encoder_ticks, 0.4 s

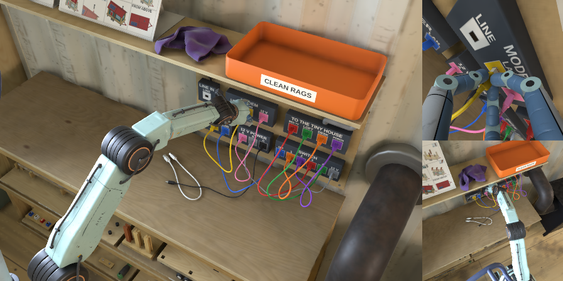R joints 12 35 67 30 22 26, 778 -124 290, 79 1 -62, 31 -87 38, 7, tips 0 -15 146, 5 3 143, -12 8 146. Torso joints 283. Base. Camera -287 -632 1298, 61 38 -70, 52 -85 0
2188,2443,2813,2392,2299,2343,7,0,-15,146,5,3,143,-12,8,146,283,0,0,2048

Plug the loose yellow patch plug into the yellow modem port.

2187,2451,2799,2384,2303,2353,0,0,-5,142,1,1,141,-3,-1,141,283,0,0,2048
